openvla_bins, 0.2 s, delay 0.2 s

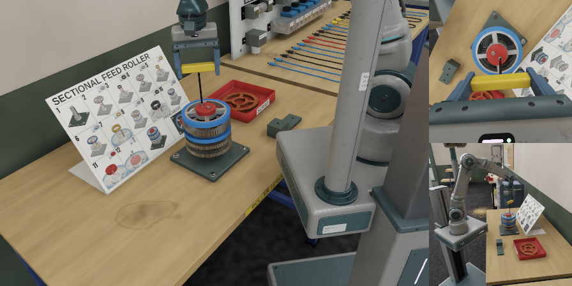R -42 -190 936, 7 80 59, -100 9 -1, 89. Base. Camera 682, -7 -80 -59

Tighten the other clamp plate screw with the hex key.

128 128 128 134 197 178 183 128 128 128
